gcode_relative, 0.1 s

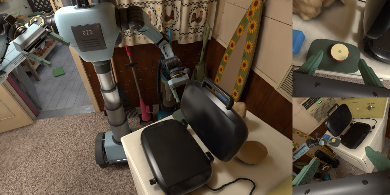R 327 -75 465, 23 82 -52, 88 -41 -25, 110. L 279 465 104, 67 21 -71, 31 -95 1, 84. Camera 928 214 702, -76 4 -65, 11 99 -7

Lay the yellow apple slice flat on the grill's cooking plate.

T2 G91 G1 X3.1 Y1.1 Z-4.5
